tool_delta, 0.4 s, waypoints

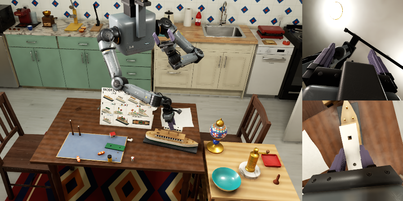R 171 1205 1450, 30 95 -9, -28 0 -96, 39. L 75 585 1609, -45 -89 -13, 84 -37 -40, 94. Base. Camera 1379, 1 56 83, 100 -1 0

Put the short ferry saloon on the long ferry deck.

R499500502500500500461 L500500500500500500500 B500500500
